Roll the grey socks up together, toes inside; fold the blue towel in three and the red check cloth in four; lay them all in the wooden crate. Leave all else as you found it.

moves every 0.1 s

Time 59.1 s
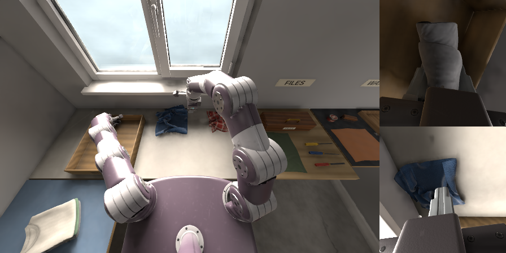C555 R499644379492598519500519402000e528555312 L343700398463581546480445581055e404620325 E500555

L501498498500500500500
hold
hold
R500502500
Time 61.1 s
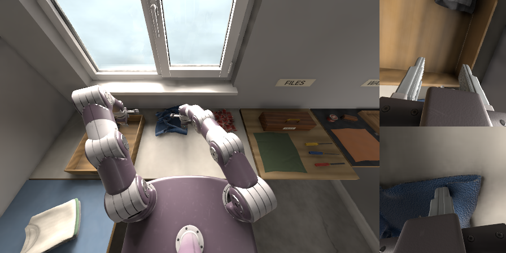C555 R487706390496599509500509400000e515609333 L391677384479594527494471596058e424571325 E500555

R502501465493500497500 L567515488487510494500
R502500463494500498500 L567518488487510493500
R502497465496500499500 L565519488488510492500
R502492467497499499500 L561520489490510493500
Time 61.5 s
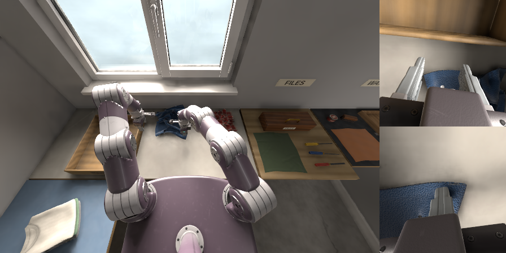C555 R488707375499600501500501400000e513601330 L419685379491599511506489599058e436573331 E500555

R500483472499497499500 L553519490491509494500
R499476478499495500500 L543515492493507494500
R496472485499493500500 L530511494495505495500
R494473491499491500500 L519507496497503497500
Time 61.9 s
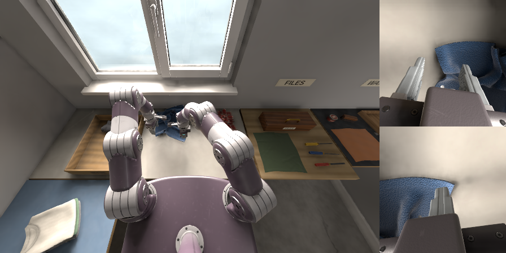C555 R487698365500600500507500400000e511589325 L437691377499600501516499599058e444578334 E500555

R494480495500491500500 L509503497
R496489498500493500500
hold
R500498499
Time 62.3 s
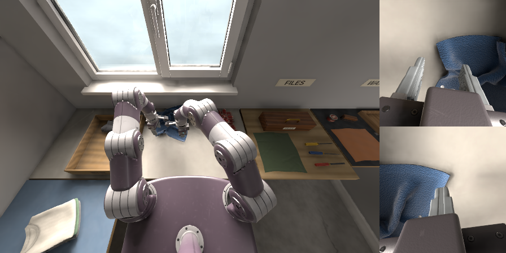C555 R485693365500600500517500401000e511584324 L439692376500600500517500599058e445579335 E500555

hold
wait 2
R501499499500499500500
R501499500
R501499500500500500500
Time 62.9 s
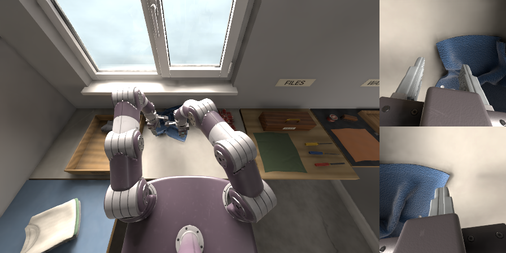C555 R485693364500600500518500402000e511584324 L439692376500600500517500599058e445579335 E500555

R501499500
hold
hold
R500506499500500500540 L501506500500500500488
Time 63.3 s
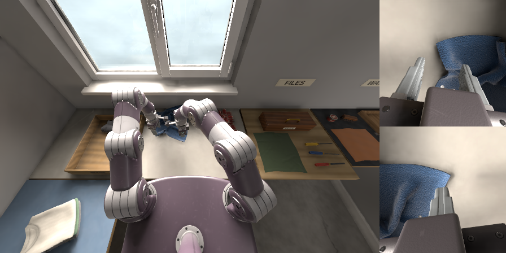C555 R485693365500600500518500402000e511585324 L439692376500600500517500599058e445579335 E500555

R500515499500500500540 L501514500
R499526500500500500529 L500525500
R499532500 L500532500
R499529499 L500529500
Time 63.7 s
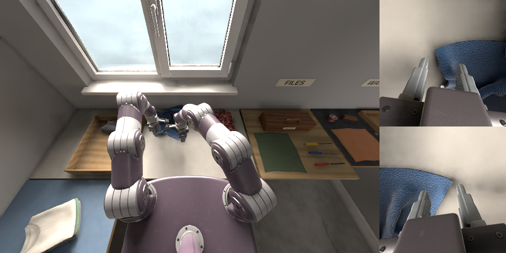C555 R485703365501600500518499402045e509593326 L439703377500600500517500599046e444587338 E500555

R500522499 L500522499
R501513499 L501513499
R501507499 L501507499
hold
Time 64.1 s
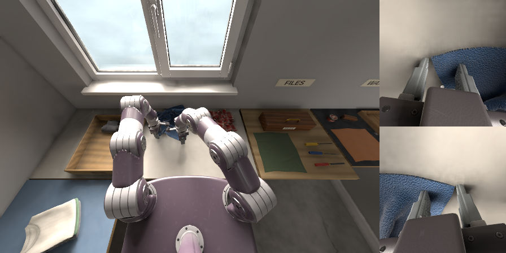C554 R484709366500600500518500402045e509599327 L438709378500600501517499599046e444593340 E500555

R501503499500500500497
R501503499499500500509
hold
hold
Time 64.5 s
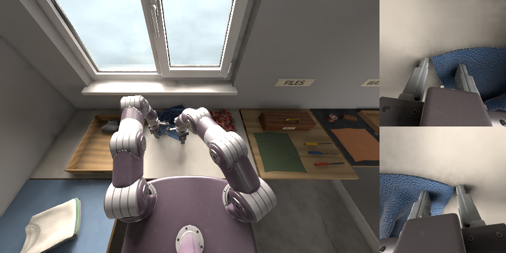C554 R484709366500600501518501402044e509599328 L438709378500600501517499599046e444593340 E500555

hold
hold
R501503498499500500490 L501503498499500500460
R501503498499500500490 L501504498499500500460
R501503499499500500490 L501504498499500501460
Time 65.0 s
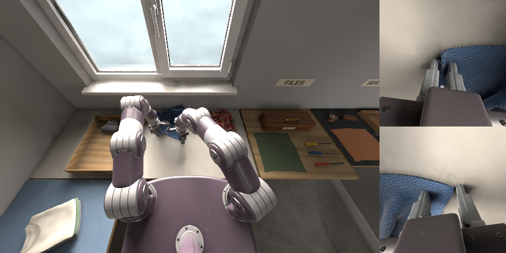C554 R484709366500600501518501402043e509599327 L438709378500600502517498599006e444593340 E500555

L501504496498500501492
L500504496498500500495
R502503498499500499490
R502503497499500499490
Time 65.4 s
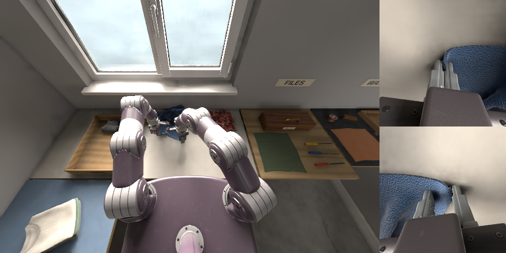C554 R484709366500600501518501402024e509599327 L438709378500600501517499599004e444593340 E500555

R502503497499500500490
R502503497499500500490
R502503497498500499490
R501503497498500499493
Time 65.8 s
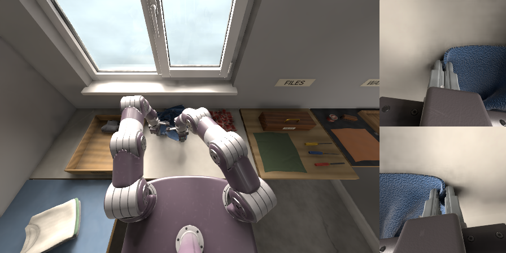C554 R484709366500600501518501402006e509599327 L438709378500600501517499599004e444593340 E500555

R501503497499500500494
hold
hold
hold
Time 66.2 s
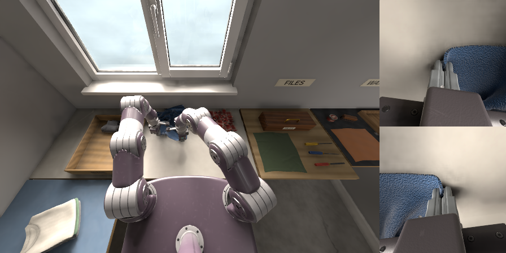C554 R484709366500600501518501402005e509599327 L438709378500600501517499599004e444593340 E500555

hold
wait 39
R502502497 L500503496
R502500497 L500501496
R501498497 L501499497
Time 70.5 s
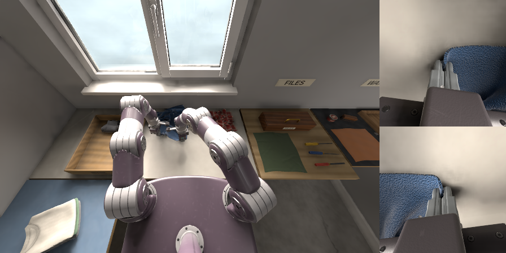C554 R484709365500600501518501402005e509598327 L438708377500600501517499599004e444593339 E500555

R501493497 L501494497
R501488498 L501488497
R501488498 L501488498
L501493499
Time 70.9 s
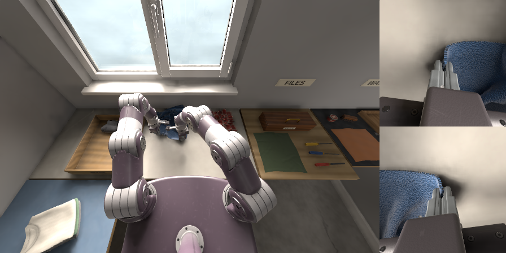C555 R485705365500600500518500402005e509595326 L439705377500600500517500599004e444590338 E500555

R501498499
hold
hold
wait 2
L501500498
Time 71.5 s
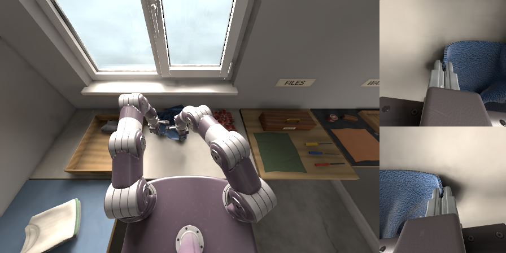C555 R485705365500600500518500402005e509595326 L439705377500600500517500599004e444589338 E500555

hold
hold
hold
R502495500 L501495500
R503491501 L501490501
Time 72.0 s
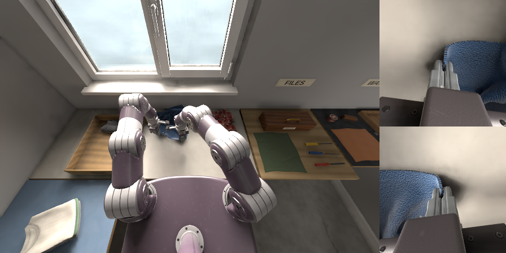C555 R485704365500600500518500402005e509594326 L439704377500600500517500599004e444589338 E500555

R503484502500501500500 L501484501500499500500
R504478503 L502479502
R506472505500502500500 L502471503500498500500
R507466507501502500500 L503465505500498500500
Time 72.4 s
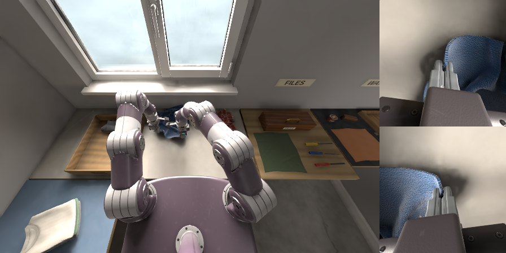C555 R486696367500600500516500401005e511588325 L439696378500600501515499599004e445582336 E500555

R508459510502502501500 L504459506501498500500
R510454511502503501500 L504454507503497500500
R511449512503503501500 L504449508504497500500
R512445514504503502500 L504445510504497500500
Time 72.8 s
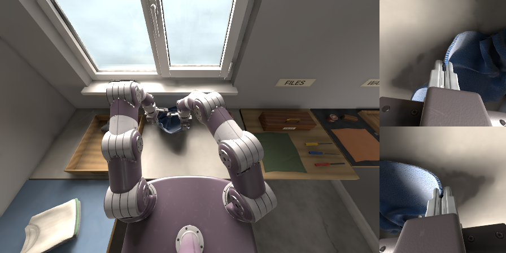C555 R490676372498600504512505401005e517574322 L440676382500600505512495599004e446569330 E500555

R513444515505503502500 L504443511505497500500
R514443517507503502500 L505443512507497500500
R514443517508503503500 L505444512509497500500
R515444517509503503500 L505444512510497500500
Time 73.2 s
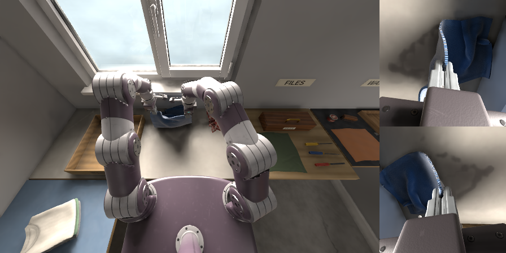C555 R495652380494599514507514401005e524561316 L442652387499599515508485599004e448556321 E500555

R515443518511503503500 L505442513511497500500
R515443518512502503500 L505442513512497500500
R515443519512502504500 L505443513513498500500
R516443520512502504500 L505443514514498500500
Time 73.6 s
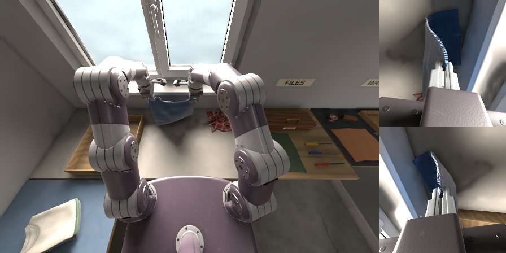C554 R501628388489595531502531405005e531550309 L444627393498595532504468595004e450546311 E500555

R516444520513502503500 L506443515514498499500
R516445520513502502500 L506445514514498499500
R515447519513502502500 L505447514514499500500
R515453517512502502500 L504452512512499500500
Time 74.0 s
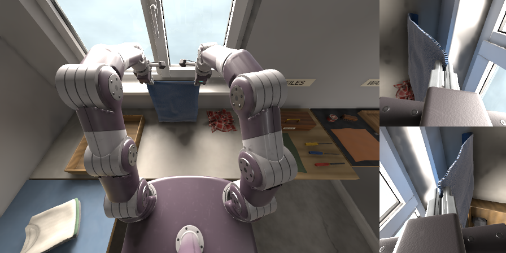C554 R507604397486587548498548412005e535545304 L446604399498587550501450587004e451541303 E500555

R514458516511501501500 L503457511511499500500
R513465513509501500500 L502464510509499500500
R511471511507501500500 L500471508507499500500
R510476509505501500500 L498477506506499501500
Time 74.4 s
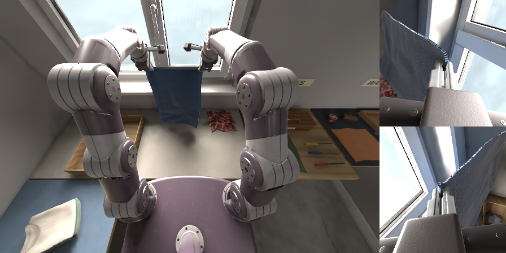C554 R511588404485579559496559420005e538543302 L448588404499580560500440580004e451539300 E500555

R509483506504501500500 L497484504505499501500
R508489503 L497489502
R506495501 L496494500
L495498500501499502500
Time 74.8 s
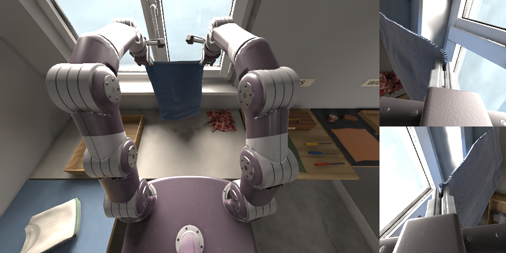C554 R513583406484577562495562422005e538543303 L449583405499577564500436577004e452539299 E500555

hold
hold
hold
hold
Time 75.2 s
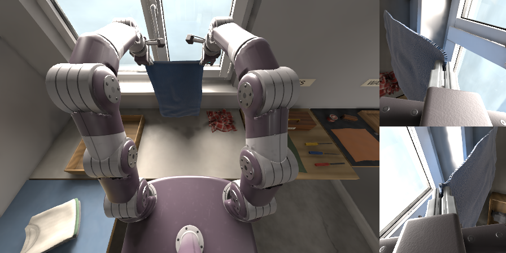C555 R513583406484577562495562422005e538543303 L449583406499577564500436577004e452539299 E500555

hold
hold
hold
hold
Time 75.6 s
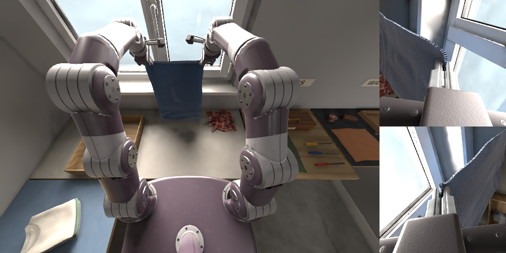C555 R513583406484577562495562422005e538543303 L449583406499577564500436577004e452539299 E500555

hold
hold
hold
hold
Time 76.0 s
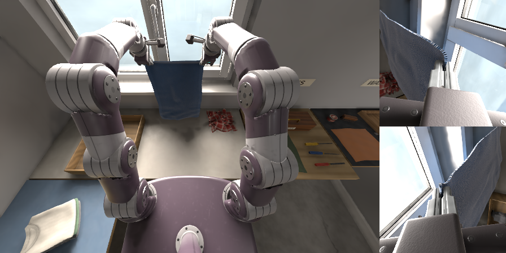C555 R513583406484577562495562422005e538543303 L449583406499577564500436577004e452539299 E500555

hold
hold
hold
hold
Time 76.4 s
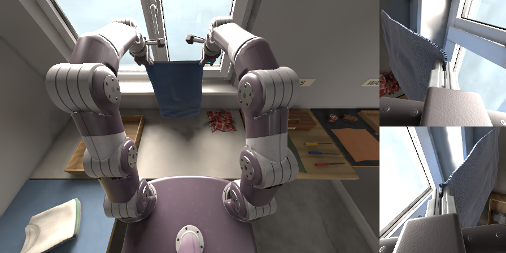C555 R513583406484577562495562422005e538543303 L449583406499577564500436577004e452539299 E500555

hold
hold
hold
hold
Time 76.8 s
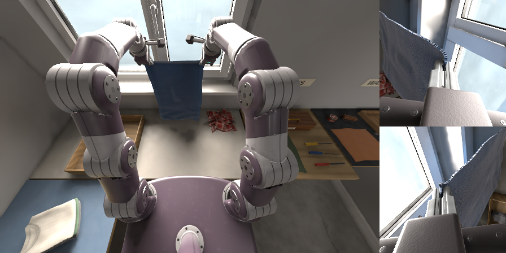C555 R513583406484577562495562422005e538543303 L449583406499577564500436577004e452539299 E500555

hold
hold
hold
hold
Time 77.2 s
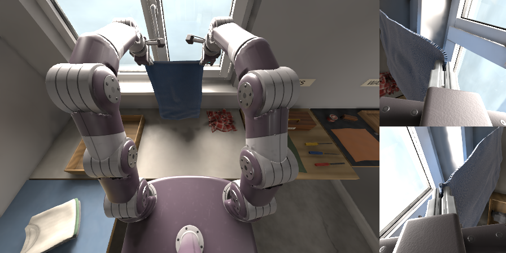C555 R513583406484577562495562422005e538543303 L449583406499577564500436577004e452539299 E500555

hold
hold
hold
hold
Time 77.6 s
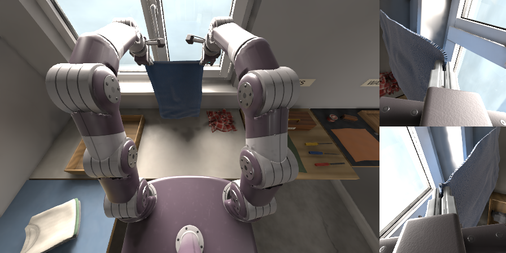C555 R513583406484577562495562422005e538543303 L449583406499577564500436577004e452539299 E500555

hold
hold
hold
hold
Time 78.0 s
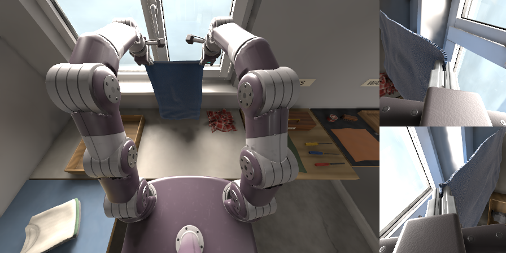C555 R513583406484577562495562422005e538543303 L449583406499577564500436577004e452539299 E500555

hold
hold
hold
hold
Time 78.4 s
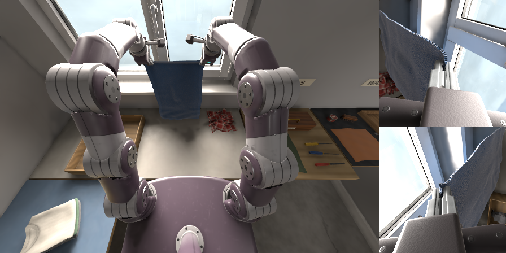C555 R513583406484577562495562422005e538543303 L449583406499577564500436577004e452539299 E500555

hold
hold
hold
hold
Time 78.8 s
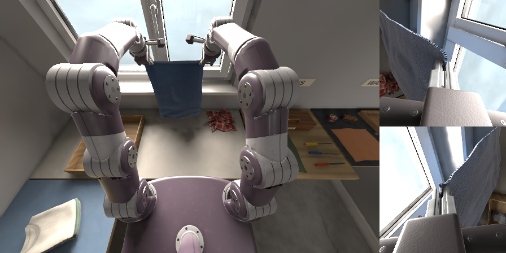C555 R513583406484577562495562422005e538543303 L449583406499577564500436577004e452539299 E500555

hold
R504504494 L495504494499499502500
R504508489499501498500 L495508489498499502500
R504513480496501498500 L495513481497499501500
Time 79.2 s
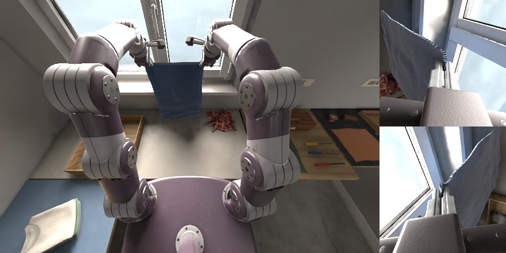C555 R513584404484577562495562422005e538542301 L449584403499578563501437578004e452538298 E500555

R504517472494501498500 L494518473495499501500
R504522463492501498500 L494524463492499502500
R504527456490501498500 L495527456489499502500
R504530451488500497500 L495530451487499502500
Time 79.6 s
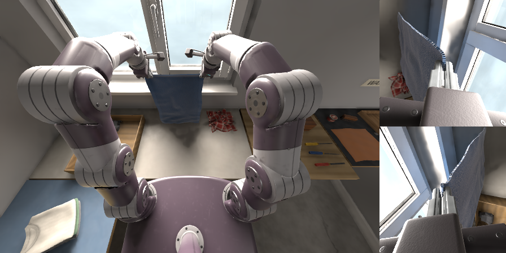C554 R513593390485583554496554416005e540539292 L449593390499583555501445583004e452535289 E500555

R504531449486500496500 L495532449486499502500
R504534449485500496500 L495535449485499501500
R503536451485500496500 L495536451485499501500
R503538453485501496500 L495538453484499501500
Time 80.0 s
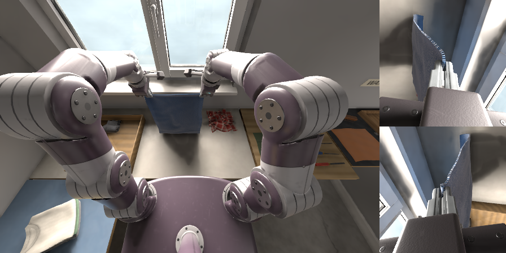C554 R513607370488592537498537407005e540537285 L449607369500592539500461592004e452532282 E500555

R503540454485501495500 L495540454485499502500
R503542455486500495500 L496543454486500502500
R503543456487500496500 L496543456487500501500
R504543457489500497500 L496542457488500501500
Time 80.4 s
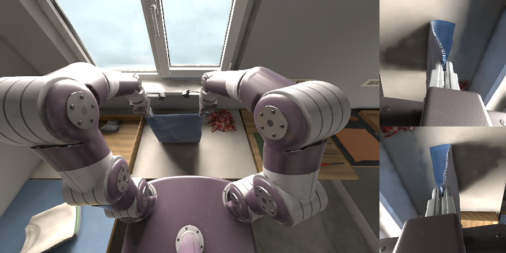C554 R513624352493598519500519402005e540537283 L448624351500598521500479598004e452532280 E500555

R503544457491500496500e496502501 L496543457490500501500
R503543458493500496500e495503502 L496543459492500501500
R503543459494500497500e494504504 L496543459493500502500
R503544459494500497500 L497543459494500502500
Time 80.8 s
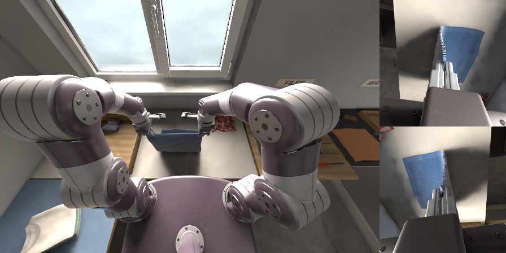C554 R513642335496599510500510400005e538539283 L448643335500600510500490600004e451534283 E500555

R504543459494500497500 L497542460495500501500e498509514
R504541461495500498500 L496541461495500501500
R503539463496500498500 L497538463495499501500
R503534467496500497500 L497533468496500501500
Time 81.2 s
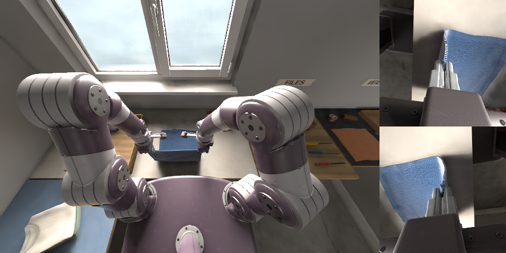C554 R513659320498600504500504400005e533543286 L448659320501600504499496600004e450538291 E500555

R504527473496500498500 L497527474497500501500
R504519480497500498500 L497518481497500501500
R504513486 L498512486
R505507491 L498507491
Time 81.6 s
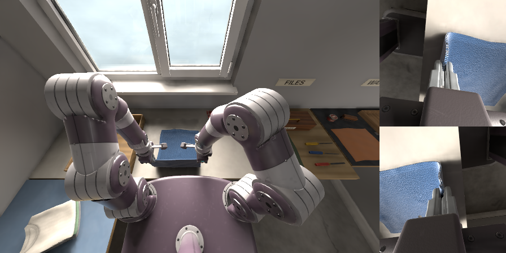C554 R513668313499600501500501400005e529546289 L448668312501600500500500600004e450542298 E500555

hold
hold
R504501496
hold
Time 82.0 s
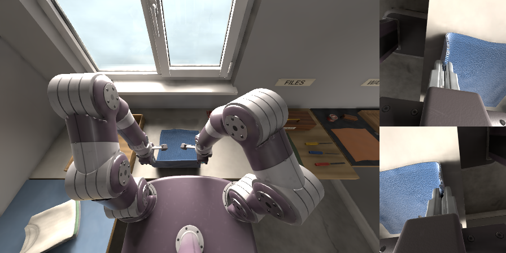C554 R513668312499600501500501400005e529547289 L449668311501600500500500600004e450543298 E500555

hold
hold
hold
hold
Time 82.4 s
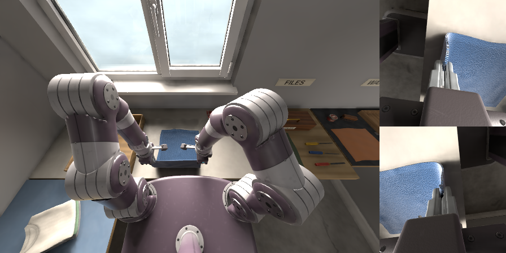C554 R513668312499600501500501400005e529547289 L449668311501600500500500600004e450543298 E500555

hold
hold
hold
hold
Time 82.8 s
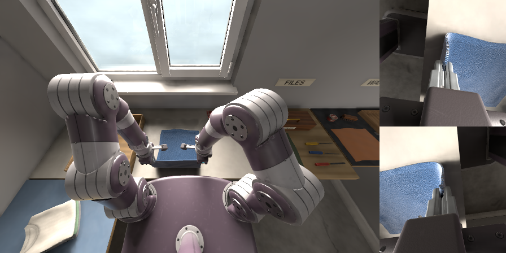C554 R513668312499600501500501400005e529547289 L449668311501600500500500600004e450543298 E500555

hold
hold
hold
hold
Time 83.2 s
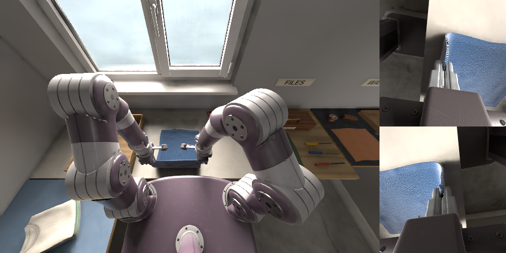C554 R513668312499600501500501400005e529547289 L449668311501600500500500600004e450543298 E500555

hold
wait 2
R504502497e496498509 L497501498e498500511
R504506500e494502514 L497506502e498505515
R505512505 L498512507
